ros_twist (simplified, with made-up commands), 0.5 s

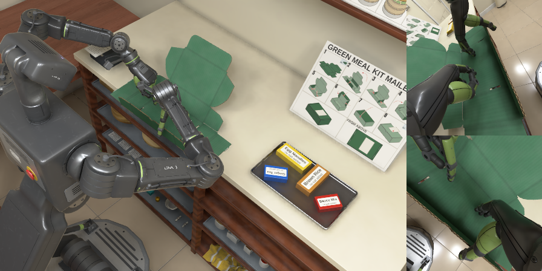R 434 -55 884, -30 -6 -95, 93 18 -31, 96, tips 16 -9 123, 21 106 124, 4 104 125, -12 107 121, -28 104 102. L 479 122 895, 0 -1 -100, -23 97 -1, 0, tips 33 -78 95, 29 -102 124, 5 -41 64, -10 -38 59, -22 -38 55. Base. Camera -288 -831 2084, 50 42 -76, 68 -73 5

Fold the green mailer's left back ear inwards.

right_twist: {linear: {x: 0.000, y: 0.001, z: 0.000}, angular: {x: 0.00, y: 0.00, z: 0.00}}
right_gripper: {position: 0.096}
right_thumb: {thumb_x: -0.001, thumb_y: -0.004, thumb_z: 0.000}
right_index: {index_x: 0.000, index_y: 0.000, index_z: 0.000}
right_middle: {middle_x: 0.002, middle_y: 0.002, middle_z: 0.000}
right_ring: {ring_x: 0.000, ring_y: 0.000, ring_z: 0.000}
right_little: {little_x: 0.000, little_y: 0.000, little_z: 0.000}
left_twist: {linear: {x: 0.018, y: 0.217, z: 0.020}, angular: {x: 0.23, y: 0.09, z: 0.50}}
left_gripper: {position: 0.000}
left_thumb: {thumb_x: 0.000, thumb_y: 0.000, thumb_z: 0.000}
left_index: {index_x: 0.001, index_y: -0.009, index_z: -0.004}
left_middle: {middle_x: 0.000, middle_y: 0.000, middle_z: 0.000}
left_ring: {ring_x: 0.000, ring_y: 0.000, ring_z: 0.000}
left_little: {little_x: 0.000, little_y: 0.000, little_z: 0.000}
cmd_vel: {linear: {x: 0.000, y: 0.000}, angular: {z: 0.000}}
